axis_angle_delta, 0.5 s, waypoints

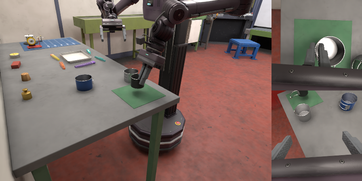R 456 50 163, 32 70 -64, 91 -42 0, 110. L 534 395 67, 42 -2 -91, -6 -100 0, 6. Camera 925 869 364, -53 -69 -48, -80 60 3

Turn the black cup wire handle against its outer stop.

right position: 0.0 0.0 0.0
left position: -0.2 0.3 -3.2; rotation: 0.12 -0.91 -0.40 0.1; gripper: 0.0
